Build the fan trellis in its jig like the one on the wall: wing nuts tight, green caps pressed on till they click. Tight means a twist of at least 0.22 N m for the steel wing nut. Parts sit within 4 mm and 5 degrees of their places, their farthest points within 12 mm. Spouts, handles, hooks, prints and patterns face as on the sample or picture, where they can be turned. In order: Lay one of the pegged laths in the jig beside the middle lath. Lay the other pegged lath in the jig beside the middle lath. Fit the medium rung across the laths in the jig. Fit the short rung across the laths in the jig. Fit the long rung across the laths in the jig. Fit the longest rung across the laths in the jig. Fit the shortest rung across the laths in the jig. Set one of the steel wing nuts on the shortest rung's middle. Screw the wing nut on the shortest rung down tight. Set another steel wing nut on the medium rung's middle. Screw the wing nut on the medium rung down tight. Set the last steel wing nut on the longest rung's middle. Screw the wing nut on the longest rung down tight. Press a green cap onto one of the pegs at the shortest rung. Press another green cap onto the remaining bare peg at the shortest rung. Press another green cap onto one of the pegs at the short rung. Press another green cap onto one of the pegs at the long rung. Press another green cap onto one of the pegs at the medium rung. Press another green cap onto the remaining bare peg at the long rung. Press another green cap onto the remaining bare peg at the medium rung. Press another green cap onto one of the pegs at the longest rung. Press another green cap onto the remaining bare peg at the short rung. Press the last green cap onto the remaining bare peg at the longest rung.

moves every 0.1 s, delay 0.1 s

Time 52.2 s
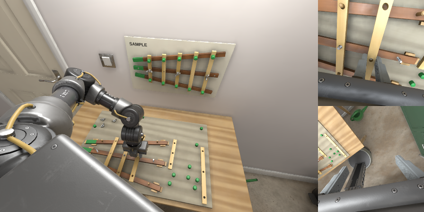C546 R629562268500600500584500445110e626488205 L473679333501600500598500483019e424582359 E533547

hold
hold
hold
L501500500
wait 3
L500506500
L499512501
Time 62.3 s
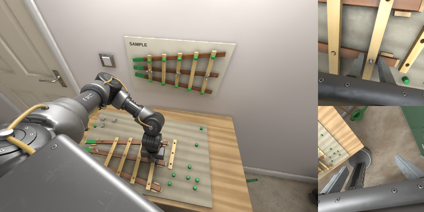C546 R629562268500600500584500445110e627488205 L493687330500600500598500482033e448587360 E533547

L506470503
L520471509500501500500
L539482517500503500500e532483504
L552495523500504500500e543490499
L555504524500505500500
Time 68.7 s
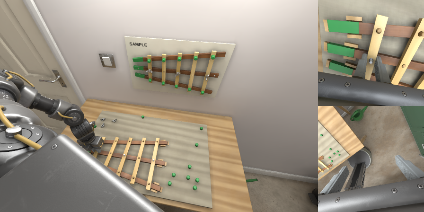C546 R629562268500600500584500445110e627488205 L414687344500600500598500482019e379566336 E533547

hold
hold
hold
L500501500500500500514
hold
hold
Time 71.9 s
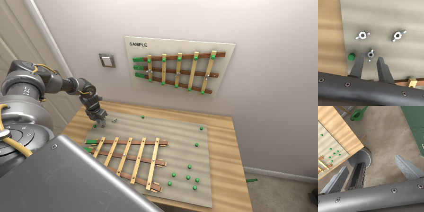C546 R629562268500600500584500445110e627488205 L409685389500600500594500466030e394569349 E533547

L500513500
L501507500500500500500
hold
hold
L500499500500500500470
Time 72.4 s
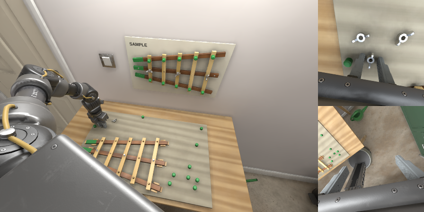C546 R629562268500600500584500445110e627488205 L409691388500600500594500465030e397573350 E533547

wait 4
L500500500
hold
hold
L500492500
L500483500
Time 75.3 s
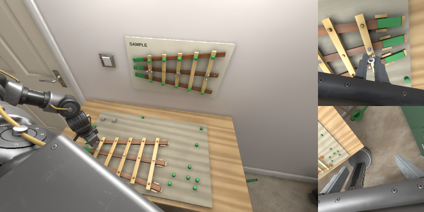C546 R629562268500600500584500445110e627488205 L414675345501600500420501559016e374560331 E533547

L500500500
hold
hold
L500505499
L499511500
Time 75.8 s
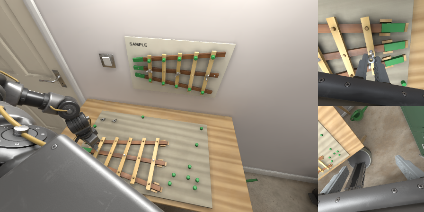C546 R629562268500600500584500445110e627488205 L414676344500600500416500555016e374560331 E533547

L500516500
L500517500
L500515500
L500511500500503500500
L500505499500524500500
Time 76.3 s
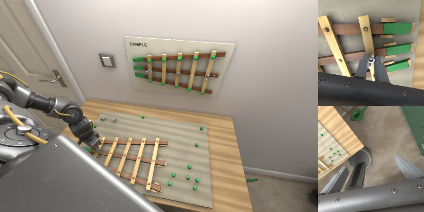C546 R629562268500600500584500445110e627488205 L414683344500600500417500555016e376564333 E533547

L500502499500546500500
L500502499500560500500
L500502499500563500500
L499502500500564500500
L499502500500564500500
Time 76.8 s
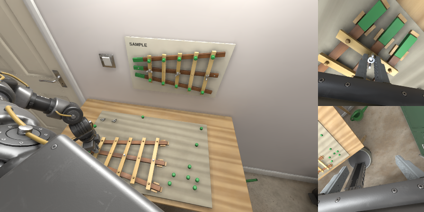C546 R629562268500600500584500445110e627488205 L414684344500600500485500599016e376565334 E533547

L499502500500564500500
L499502500500563500500
L499502500500564500500
L500502500501563500500
L500502500501564500500e503500503
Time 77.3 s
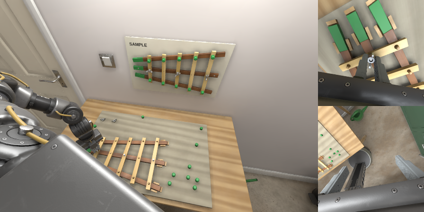C546 R629562268500600500584500445110e626488205 L414684344500600500574500568016e376565334 E533547

L500502500500564500500
L500502500500564500500
L500502500500563500500
L500502500500563500500
L500502500500564500500
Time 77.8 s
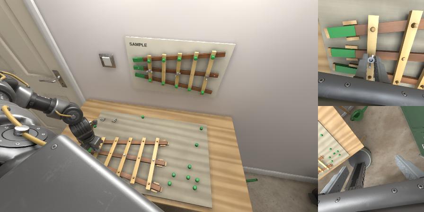C546 R629562268500600500584500445110e627488205 L414684344500600500590500456016e377565334 E533547

L500502500500564500500
L500502500500563500500
L500502500500564500500
L500502500500564500500
L500502500500563500500e502499503
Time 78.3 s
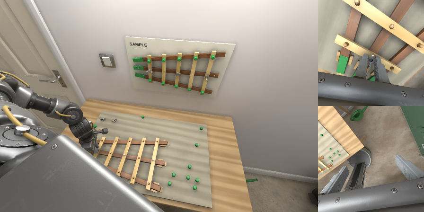C546 R629562268500600500584500445110e627488205 L414684344500600500502500400016e377565334 E533547

L500502500500559500500
L500502500500540500500
hold
L500502499500504500500
hold
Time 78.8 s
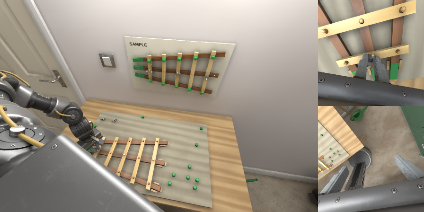C546 R629562268500600500584500445110e626488205 L414684344500600500440500420016e377564335 E533547

hold
L500502499500500500530
hold
hold
hold
hold
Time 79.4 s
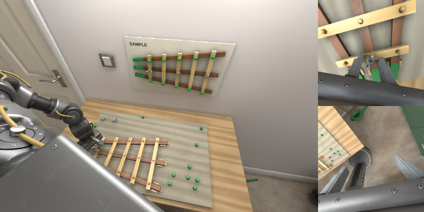C546 R629562268500600500584500445110e627488205 L414684344500600500439500420043e377565334 E533547

hold
L501499500500487500500
L500499500500463500500
L500500500500444500500
L500500500500437500500
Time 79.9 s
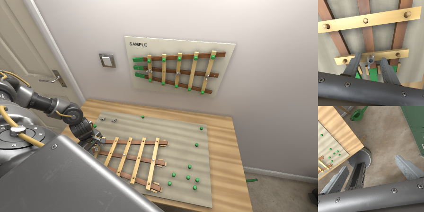C546 R629562268500600500584500445110e626488205 L414684344500600500449500414046e377565334 E533547

L500500500500436500500
L500499500500436499500
L500500500500435499500
L500500500500435500500
L500500500499436500500
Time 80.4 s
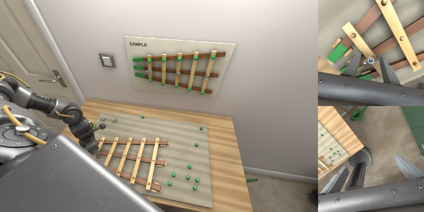C546 R629562268500600500584500445110e627488205 L414684344501600500562500422046e376565334 E533547

L500499500500436500500e502499502
L500499500500436500500
L501499500500436500500
L499500499499435500500
L500500500500435500500
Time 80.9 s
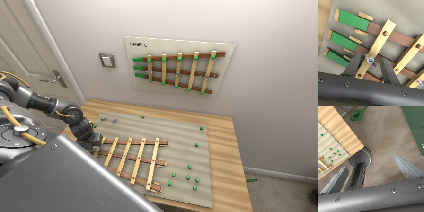C546 R629562268500600500584500445110e627488205 L414684344500600500598500520046e377565334 E533547

L500500500500436500500
L500500500500436500500
L499500500499436500500
L500499500500436500500
L500499500500436500500
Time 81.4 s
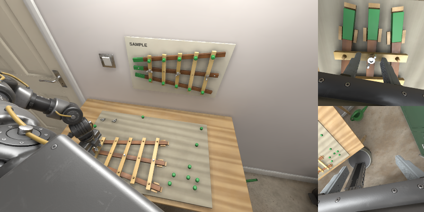C546 R629562268500600500584500445110e627488205 L414684344500600500524500597046e376565333 E533547

L500500500500436500500
L500500500500436500500
L501500500500436500500e501499502
L500499500500436500500
L500499500500435499500
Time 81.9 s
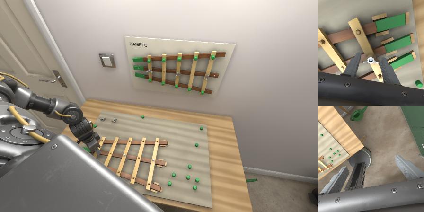C546 R629562268500600500584500445110e627488205 L414684344500600500432500573046e376565333 E533547

L500500499499435499500
L500500499499436500500
L500500500500450500460
L500500500500473500460
L500500500500492500460
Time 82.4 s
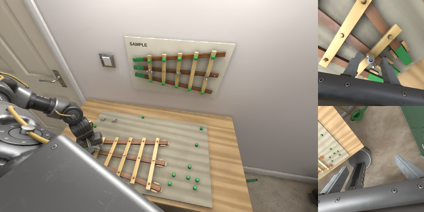C546 R629562268500600500584500445110e627488205 L414684344500600500406500465043e376565333 E533547

L500499500500499500472
hold
hold
L500500500500514500500
L500500500500538500500
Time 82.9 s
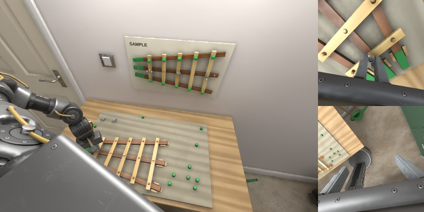C546 R629562268500600500584500445110e627488205 L414684344500600500409500459015e376565333 E533547

L500500500500556500500
L500500500500563500500
L500500500500565500500
L500500500501564500500e502499502
L500500500501565500500
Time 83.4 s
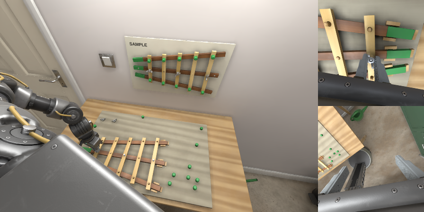C546 R629562268500600500584500445110e627488205 L414684344500600500415500553015e376565333 E533547

L500500500500565500500
L500500500500564500500
L500500500500564500500
L500500500500564500500
L500500500500565500500
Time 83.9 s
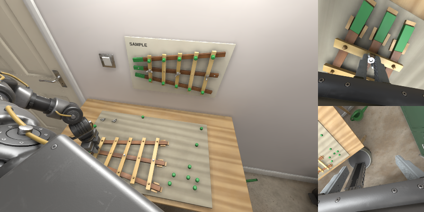C546 R629562268500600500584500445110e627488205 L414684344500600500510500599015e376565333 E533547

L500500500501564500500
L500500499501564500500
L500500499500564500500
L500500500500565500500e502498503
L500500500500565500500
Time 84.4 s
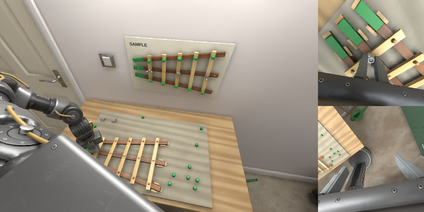C546 R629562268500600500584500445110e627488205 L414684344500600500594500535015e376565333 E533547

L500500500500564500500
L500500499500564500500
L500500500500565500500
L500500500500565500500
L500500500500564500500
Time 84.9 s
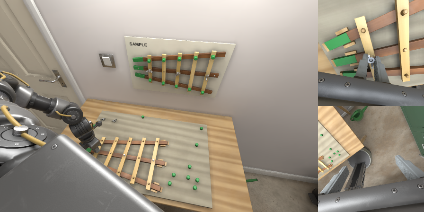C546 R629562268500600500584500445110e627488205 L414684344500600500572500431015e377565334 E533547

L500500500500564500500
L500500500500564500500
L500500500500565500500
L500500500500564500500
L500500500500551500500e501498502
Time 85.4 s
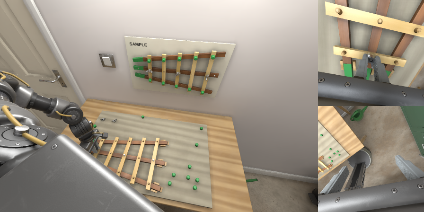C546 R629562268500600500584500445110e627488205 L414684344500600500469500405015e377565334 E533547

L500500500500527500500
hold
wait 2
L500500500500500500531
hold
hold
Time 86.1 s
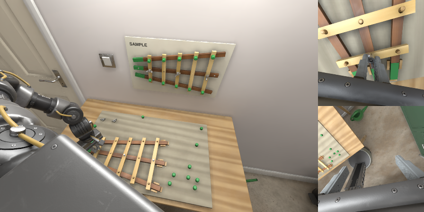C546 R629562268500600500584500445110e627488205 L414684344500600500439500421015e377564334 E533547

hold
hold
hold
L500500499500487500500
L500500499500463500500
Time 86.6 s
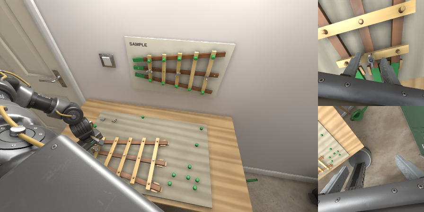C546 R629562268500600500584500445110e627488205 L414684344500600500439500421046e377564334 E533547

L500499500500444500500
L500499500500438500500
L500500500500436500500
L500500500500435500500
L500500500500436500500
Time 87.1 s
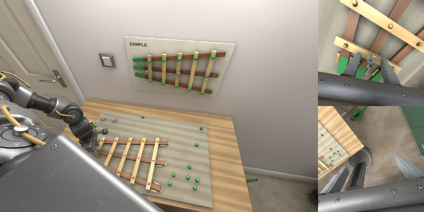C546 R629562268500600500584500445110e627488205 L414684344500600500510500400046e377565334 E533547

L500500500500436500500
L500500500500436500500
L500500500500435500500e501498502
L500500500500436500500
L501499501500436500500
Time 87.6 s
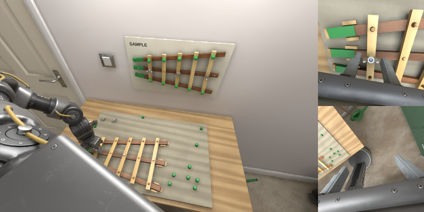C546 R629562268500600500584500445110e627488205 L414684344500600500594500465046e377565334 E533547

L500500499500436500500
L500500499500436500500
L500500500500436500500
L499500500499436500500
L500500500500435500500
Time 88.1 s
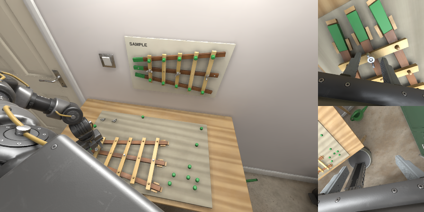C546 R629562268500600500584500445110e627488205 L414684344500600500573500569046e377565334 E533547

L500500500500435500500
L500499500500436500500
L500500500499436500500
L500500500500436500500
L500500500500435500500
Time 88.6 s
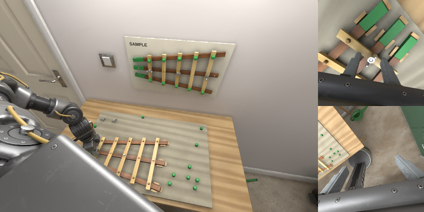C546 R629562268500600500584500445110e627488205 L414684344500600500460500592046e376565333 E533547

L500500500500436500500e501498502
L500500500500436500500
L501500500500436500500
L500500499500436499500
L500500499500448499460
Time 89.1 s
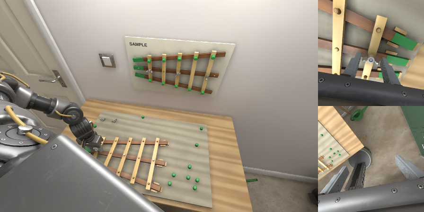C546 R629562268500600500584500445110e627488205 L414684344500600500400500505046e377565333 E533547

L500499500500473500460
L500499500500492500460
hold
hold
hold
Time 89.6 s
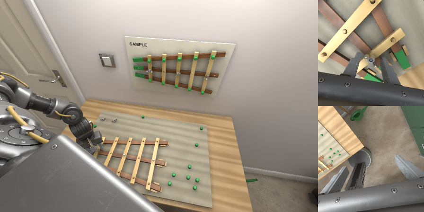C546 R629562268500600500584500445110e627488205 L414684344500600500409500459046e376565333 E533547

L500500500500500500467
hold
hold
hold
L500500500500514500500
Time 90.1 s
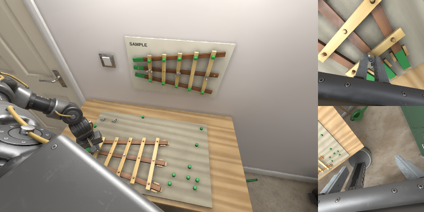C546 R629562268500600500584500445110e627488205 L414684344500600500409500459015e376565333 E533547

L500500500500537500500
L500500500500556500500
L500500500500563500500
L500501500500565500500
L500501500500564500500
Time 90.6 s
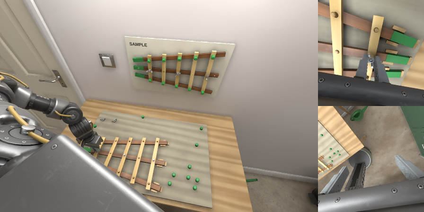C546 R629562268500600500584500445110e627488205 L414684344501600500406501534015e376565333 E533547

L500500500501564500500
L500501500501564500500e502498503
L500501500500564500500
L500501500500564501500
L500501500501564500500
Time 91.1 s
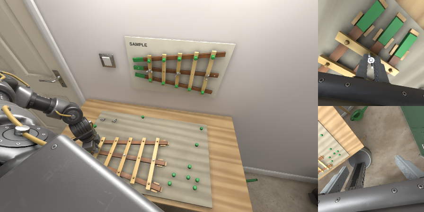C546 R629562268500600500584500445110e627488205 L414684344501600500478500597015e377565334 E533547

L500501500501564500500
L500501499500565500500
L500501499500565500500
L500501499500564500500
L500501499500564500500
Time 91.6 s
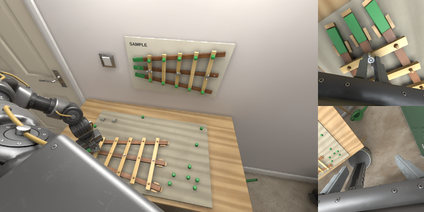C546 R629562268500600500584500445110e627488205 L414684344500600500584500554015e377565334 E533547

L500501499500565500500
L500501499500564500500
L500501499500564500500
L500501499500565500500
L500501499500565500500e502498503
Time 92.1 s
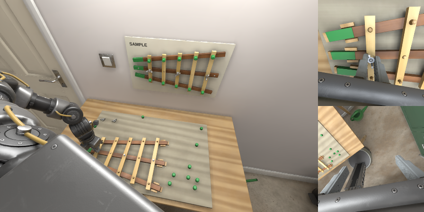C546 R629562268500600500584500445110e627488205 L414684344500600500586500449015e377565334 E533547

L500501499500564500500
L500501499500564500500
L500501500500565500500
L500501500500565500500
L500501500500564500500
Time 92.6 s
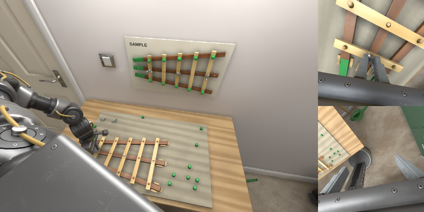C546 R629562268500600500584500445110e627488205 L414684344500600500491500400015e377565334 E533547

L500501500500551500500
L500501500500528500500
hold
hold
hold
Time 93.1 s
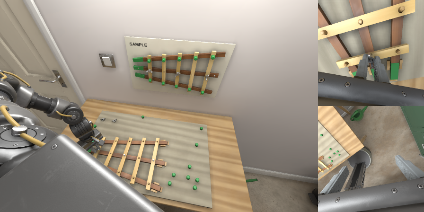C546 R629562268500600500584500445110e627488205 L414684344500600500438500421015e377565334 E533547

L500501500500499500531
hold
hold
hold
hold
hold
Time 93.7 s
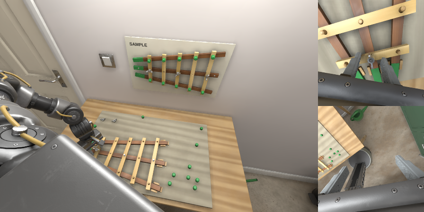C546 R629562268500600500584500445110e627488205 L414685344500600500439500421046e377565334 E533547

L500499500500487500500
L500499500500463500500
L500500500500444500500
L499500499500437500500
L500500500500436500500
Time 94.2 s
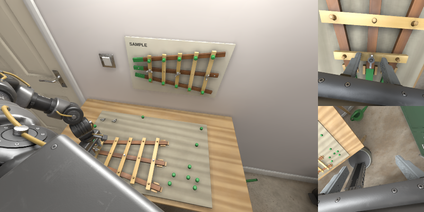C546 R629562268500600500584500445110e627488205 L414684344500600500477500403046e377565334 E533547

L500500500500435500500e501498502
L500500500500435500500
L500500500500437500500
L500500499500437500500
L500500500500436500500
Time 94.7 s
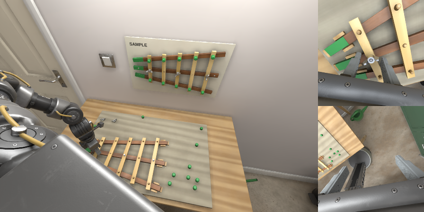C546 R629562268500600500584500445110e627488205 L414684344500600500577500436046e377565334 E533547

L500500500500435500500
L500500500500436500500
L500500500500436500500
L500499500500436500500
L500500500500436500500
